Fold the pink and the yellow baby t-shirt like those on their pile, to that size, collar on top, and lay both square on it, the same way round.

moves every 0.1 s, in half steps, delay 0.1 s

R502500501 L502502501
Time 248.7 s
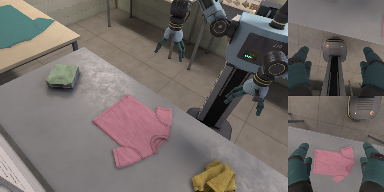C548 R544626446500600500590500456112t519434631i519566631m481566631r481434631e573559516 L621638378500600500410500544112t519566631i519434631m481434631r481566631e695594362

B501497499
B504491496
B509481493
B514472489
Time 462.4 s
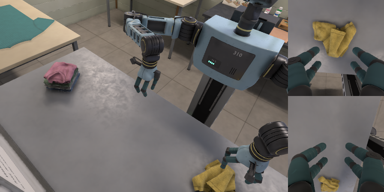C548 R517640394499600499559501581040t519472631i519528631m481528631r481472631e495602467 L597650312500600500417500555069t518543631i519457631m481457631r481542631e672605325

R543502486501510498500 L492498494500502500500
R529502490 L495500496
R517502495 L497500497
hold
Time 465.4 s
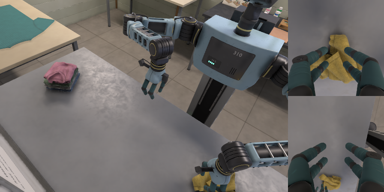C548 R524640391500600500563500578040t519472631i519528631m481528631r481472631e496602461 L580675310500600500497500600034t518525631i519475631m481475631r481524631e655613324

L494518501
hold
L499506502499504502500
hold
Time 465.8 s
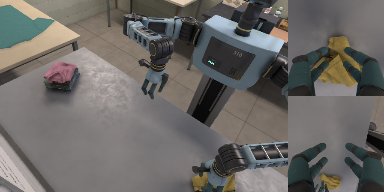C548 R524640391500600500563500578040t519472631i519528631m481528631r481472631e496602461 L579678310500600500503500600034t518525631i519475631m481475631r481524631e654614324

hold
L502500501500500500500
hold
L502502501
L500506503
L500512503
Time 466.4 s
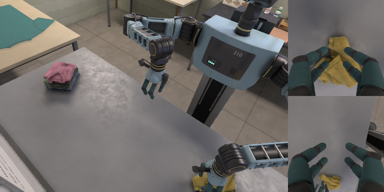C548 R524640391500600500563500578040t519472631i519528631m481528631r481472631e496602461 L579678310500600500504500600034t518525631i519475631m481475631r481524631e654614324

L499520502
L499530502
L497538500
L497542500
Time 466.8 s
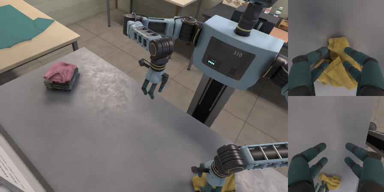C548 R524640391500600500563500578040t519472631i519528631m481528631r481472631e496602461 L579680310500600500504500600034t518525631i519475631m481475631r481524631e653615324

L497542500
L497540503
L497534503
L499526502500500500500
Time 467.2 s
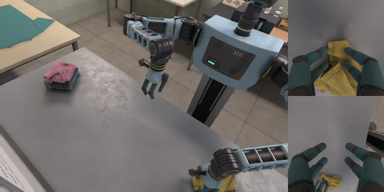C548 R524640391500600500563500578040t519472631i519528631m481528631r481472631e496602461 L578686310500600500503500600034t518525631i519475631m481475631r481524631e652618325

hold
hold
L502504501
hold
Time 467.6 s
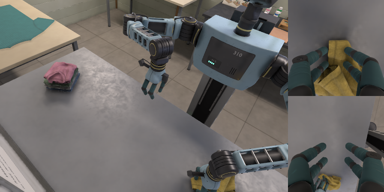C548 R524640391500600500563500578040t519472631i519528631m481528631r481472631e496602461 L578689310500600500503500600034t518525631i519475631m481475631r481524631e651619325

hold
L502502501r500501500
L502504501
L502506501
L502506501
L502506501
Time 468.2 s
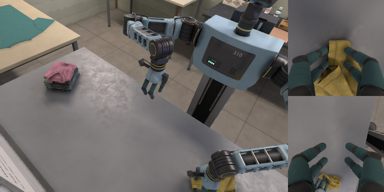C548 R524640391500600500563500578040t519472631i519528631m481528631r481472631e496602461 L578690310500600500503500600034t518525631i519475631m481475631r481525631e651619325

L500506500
hold
hold
L502504501r500501501
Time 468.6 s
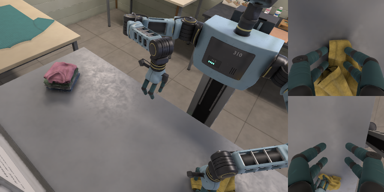C548 R524640391500600500563500578040t519472631i519528631m481528631r481472631e496602461 L578690310500600500503500600034t518525631i519475631m481475631r481525631e651619325

L502506501
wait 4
Lt500495500i500505500m500505500r500495500
hold
L502506501t500494500i500505500r500495500
Lt500494500i500505500m500505500r500495500
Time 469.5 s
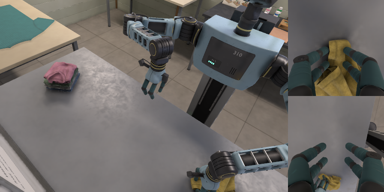C548 R524640391500600500563500578040t519472631i519528631m481528631r481472631e496602461 L578691310501600500503500600028t518522631i519478631m481478631r481522631e651620325

Lt500494500i500505500m500505500r500495500
L500506500t500494500i500505500
Lt500494500i500505500m500505500r500496500
L500506500t500494500i500505500m500505500r500496500
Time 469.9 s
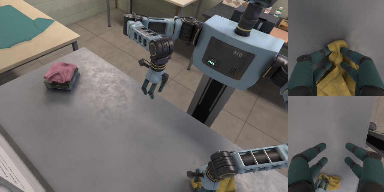C548 R524640391500600500563500578040t519472631i519528631m481528631r481472631e496602461 L578691310501600500503500600015t518515631i519483631m481483631r481518631e651620326

Lt500494500i500505500
L502508501t500494500i500505500m500505500r500497501
Lt500494500i500505500m500505500r500497501
L502506501t500494500i500505500m500505500r500497501
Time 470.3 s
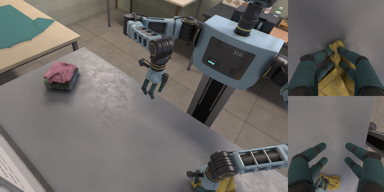C548 R524640391500600500563500578040t519472631i519528631m481528631r481472631e496602460 L578691310501600500503500600003t518508631i519489631m481488631r481514630e651620326

Lt500494500i500506500m500505500r500496501
Li500507499m500505500r500496500
Lt500498499i500504499m500506500r500495500
Lm500506500r500495500
Lm500507499r500499500
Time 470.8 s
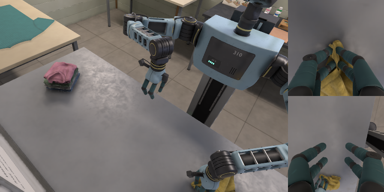C548 R524640391500600500563500578040t519472631i519528631m481528631r481472631e496602460 L578691310500600500503500600000t518505633i519490633m481493632r481511632e651620326

Lt500482490i500526486m500522487r500479489
Lt500468477i500544464m500540464r500459468
L503506500t500458462i500552439m500548440r500450444
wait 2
Lt500463466r500451445
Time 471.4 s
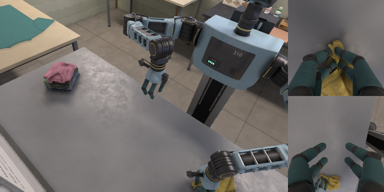C548 R524640391500600500563500578040t519472631i519528631m481528631r481472631e496602460 L578691310500600500503500600000t518500629i519491632m481495632r481510631e651620326

L501506498t500464468
hold
hold
L502508501
hold
L502506501
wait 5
L502508501
hold
hold
L502498501
L503494500
L504482501500498500500
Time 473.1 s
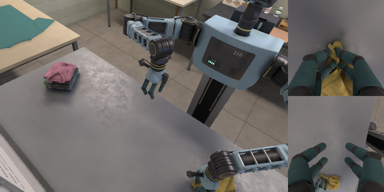C548 R524640391500600500563500578040t519472631i519528631m481528631r481472631e496602460 L578691310501600500503500600000t518500629i519490633m481495632r481510631e651620326

L506470502
L507454503499496502500
L507444503
L509436505500496500500
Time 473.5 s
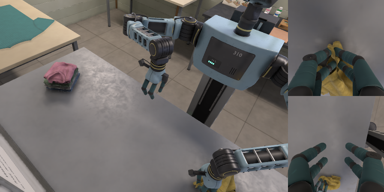C548 R524640391500600500563500578040t519472631i519528631m481528631r481472631e496602461 L579686310500600500502500600000t518499629i519490633m481495632r481510631e652618325

L509434505502496501500
L511434506502494501500
L509434505500494500500
L511436506500492500500
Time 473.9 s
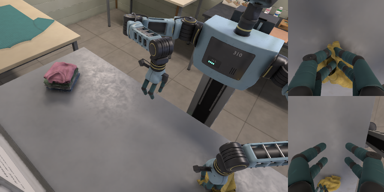C548 R524640391500600500563500578040t519472631i519528631m481528631r481472631e496602461 L580676311499600500500500600000t518499629i519490633m481495632r481510631e655614324

L509438508499492502500
L512438510499490502500
L514438511499486504500
L516436513498484506500
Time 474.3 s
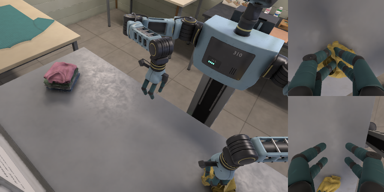C548 R524640391500600500563500578040t519472631i519528631m481528631r481472631e496602461 L581666312499600499495501600000t518499629i519490633m481495632r481510631e657611324

L516434513497482507500
L517434514497480507500
L517434517495478509500
L517432517495476509500
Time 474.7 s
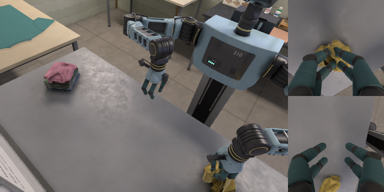C548 R524640391500600500563500578040t519472631i519528631m481528631r481472631e496602461 L583656314495600497486502599000t519499629i519490633m481495632r481510631e661608324

L519432518494474511500
L519432518494474511500
L519432518493472512500
L517434517493472512500r500451446
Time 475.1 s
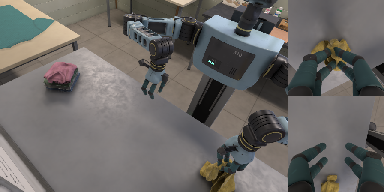C548 R524640391500600500563500578040t519472631i519528631m481528631r481472631e496602461 L586646316490599493473504596000t519499629i519490633m481495632r481510631e666605324

L517434517494472513500
L517436517494474513500
L516436515496474512500
L514438514496476512500
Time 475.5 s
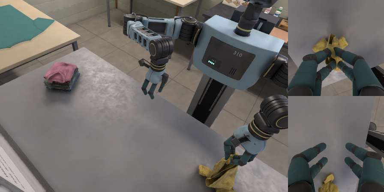C548 R524640391500600500563500578040t519472631i519528631m481528631r481472631e496602461 L588635318485598487459505591000t519499629i519490633m481495632r481510631e670602325

L513440516496476512500
L511440514497478513500
L510440516496478515500e513474506
L506438518497478516500
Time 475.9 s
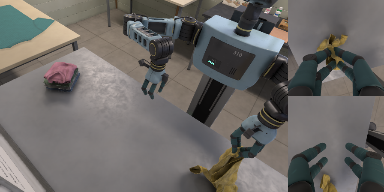C548 R524640391500600500563500578040t519472631i519528631m481528631r481472631e496602460 L590626320480596483448504585000t519499629i519490633m481495632r481510631e672599326

L502436520499476517500
L500436523501476521500
L495434525502476523500
L494434526501476524500
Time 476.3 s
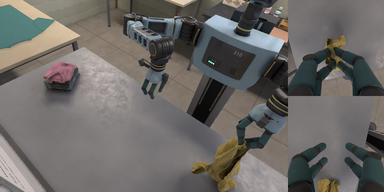C548 R524640391500600500563500578040t519472631i519528631m481528631r481472631e496601460 L590616323473594479438499578000t519499629i519490633m481495632r481510631e674595326

L492432529503476525500
L489432532503476525500
L486434533503476528500
L486434533503476528500
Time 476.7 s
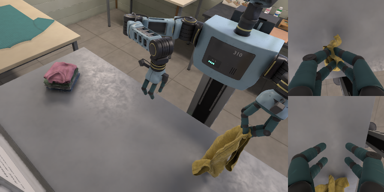C548 R524640391500600500563500578040t519472631i519528631m481528631r481472631e496601460 L588606327464590476429490570000t518499628i519490633m481495632r481510631e674593327

L484436533503476528500
L484436533503476528500
L484440533503478528500
L484442533503478528500
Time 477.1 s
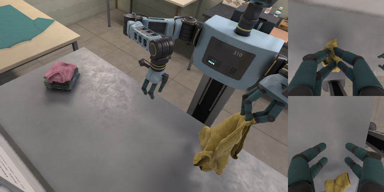C548 R524640391500600500563500578040t519472631i519528631m481528631r481472631e496601460 L585595331454584472423478560000t519499628i519490633m481495632r481510631e673590327

L485446531504480527500
L485450531505482525500
L484454529504482524500
L486458527504484521500
